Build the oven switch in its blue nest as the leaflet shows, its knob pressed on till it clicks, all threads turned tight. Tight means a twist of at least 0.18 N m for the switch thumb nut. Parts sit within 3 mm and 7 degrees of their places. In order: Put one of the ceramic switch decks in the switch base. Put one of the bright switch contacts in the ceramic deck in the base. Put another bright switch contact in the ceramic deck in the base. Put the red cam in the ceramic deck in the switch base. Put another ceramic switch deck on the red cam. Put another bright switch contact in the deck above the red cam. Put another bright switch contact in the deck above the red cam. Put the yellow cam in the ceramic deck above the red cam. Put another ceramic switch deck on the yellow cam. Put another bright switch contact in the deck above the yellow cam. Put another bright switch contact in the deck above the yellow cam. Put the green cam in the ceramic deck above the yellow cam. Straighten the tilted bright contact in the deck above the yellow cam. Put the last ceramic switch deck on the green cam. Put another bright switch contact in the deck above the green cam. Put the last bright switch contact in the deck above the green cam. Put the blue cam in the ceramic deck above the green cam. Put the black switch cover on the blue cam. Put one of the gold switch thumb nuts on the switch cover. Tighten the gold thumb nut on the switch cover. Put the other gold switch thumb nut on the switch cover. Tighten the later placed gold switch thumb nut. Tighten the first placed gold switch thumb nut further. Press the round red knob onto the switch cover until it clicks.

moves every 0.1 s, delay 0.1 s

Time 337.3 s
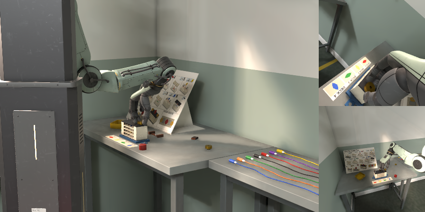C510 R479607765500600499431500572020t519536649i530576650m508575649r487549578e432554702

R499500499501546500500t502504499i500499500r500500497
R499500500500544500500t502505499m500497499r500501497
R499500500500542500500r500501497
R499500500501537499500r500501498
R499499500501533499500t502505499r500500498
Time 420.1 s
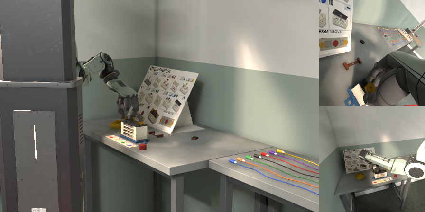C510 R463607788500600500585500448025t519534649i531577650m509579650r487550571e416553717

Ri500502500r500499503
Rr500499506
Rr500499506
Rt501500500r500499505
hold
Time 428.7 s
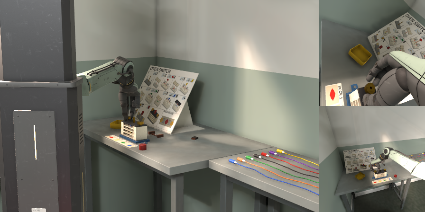C510 R463607788500600500514500599030t519531648i531581650m508581650r487549580e411558689

R501500500499468500500
R501500500499466500500i499499500m501499500
R501501500499463501500t501503500i499495500m501496500
R501500500499459501500t501504500i500495500m500495500
R501500500499456500500i500495500m500495500
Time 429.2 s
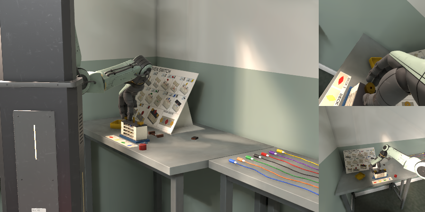C510 R463607788500600500451500587026t519533648i530578650m509578650r487549580e422556701

R500500500499454500500t500503501i500495500m500494500
R500500500499456501500t500498501i500499500m500498500
R500500500499472501500t500502499i500497499m500499499r500500499
R500500499499493500500t500505498r500500496
R500500498499518500500t500506499i499495499m500497499
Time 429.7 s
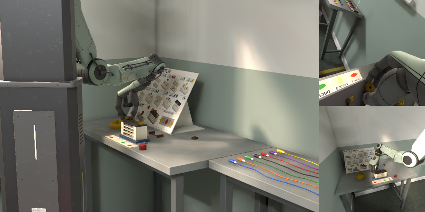C510 R464607789499600501407499537021t520535649i531576650m508574650r487549579e437549718

R500500498499537500500i499494499r500500496
R499500499500545500500r500500497
R499500499500545500500t503504499r500501497
R499500499500543500500t503505499i499496499
R499500499500540499500
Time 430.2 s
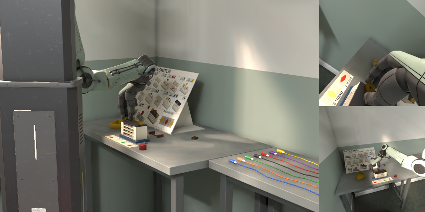C510 R464607788499600500452500588019t518535649i531574651m508573650r487549573e425555704

R499500499500537499500r500501498
R499500499501535500500
R499500499501532500500
R498500499500529499500
R498499500500528499500
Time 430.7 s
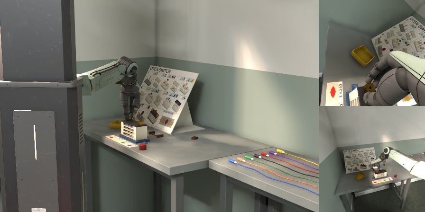C510 R464607788499600500516500599019t518535649i531574651m508573650r487550571e412558691

R498500500500527499500
R498500500500527500500t504505499
R498499500500527500500
R498500500500527499500
R498500501500527499500
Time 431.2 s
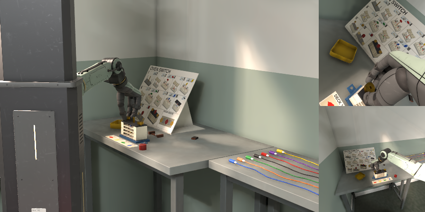C510 R464607788499600500562500579019t519535649i531575651m508573650r487550571e409558686

R498499501500528500500
R498500501500530500500
R498500501500530500500
R498500501500531500500
R498500502500534500500
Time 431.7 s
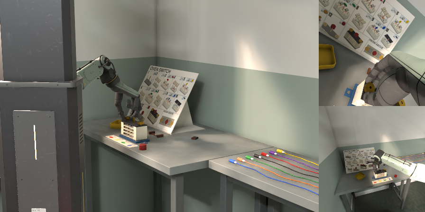C510 R463607788499600500594500535019t519535649i531575651m508573650r487550571e410558690

R498499502500537499500
R499500502499539500500
R499500503499542500500
R499500503499543500500t503504499i500496499
R499499502499529500500t501501500i500499500m500499500
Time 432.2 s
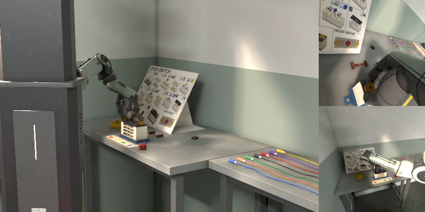C510 R463607788500600501593500464019t519535649i531575651m508573650r487550571e414555708

R500499502500511500500t500499500i500501500m500501500
hold
Rt500499500i500501500m500501500
Ri500501500
Rt500497500i500503500m500503500
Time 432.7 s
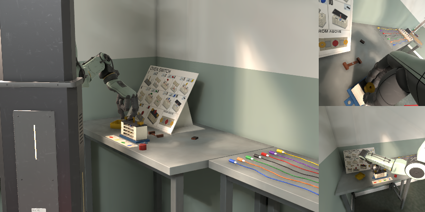C510 R463607788500600500585500448023t519534649i531577651m508575650r487550571e416553716

Ri499504500m500504500
Rm500504499
Rt501500500r500499502
Rt501501500i500501499m500501500r500499505
Ri501500499r500499506
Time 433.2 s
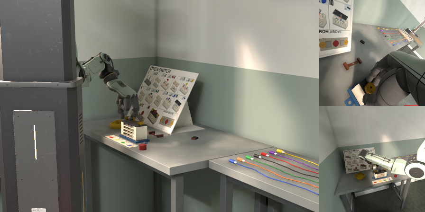C510 R463607788500600500585500448030t519531649i530581651m508580650r487550572e416553717

Ri501499499r500499506
Ri500499500
hold
R499500500500498500500t500499500i500501500m500501500r500500501
R499500500500483500500
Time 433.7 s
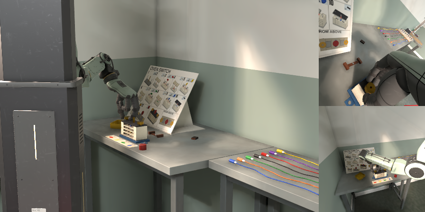C510 R463607788500600500586500448029t519532649i531580650m508580650r487548579e416553717

R500500500500465500500
R500500498500458500500
R500500498500459500500
R500500499501461500500
R500500500501464499500
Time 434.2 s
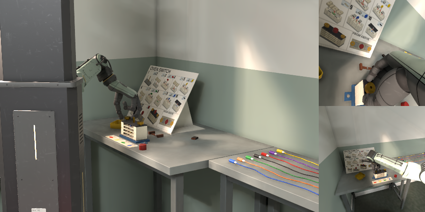C510 R463607788499600499599501510031t519531649i531581650m508581650r487548579e413557700

R500500500501468499500
R500500499501470500500
R500499499501470500500
R501499499501471500500
R501500499501473500500
